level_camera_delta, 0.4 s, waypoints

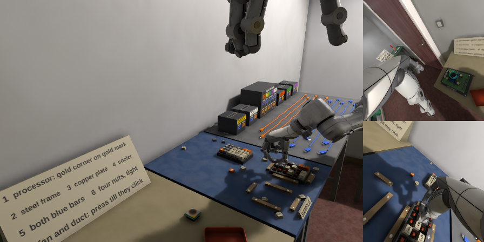R 323 493 826, 0 100 0, -81 -1 59, 3, tips 17 37 123, 19 65 124, 7 48 73, -11 45 65. L 115 20 291, 0 100 0, 95 0 32, 104, tips 9 10 133, 25 -112 135, 6 -113 135, -11 -113 131. Base. Camera 542, -2 36 93, 100 4 0

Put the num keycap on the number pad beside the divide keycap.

R517505482500511499497t500505499i501495498m500499500r500499500 L500500500500500500500 B500500500
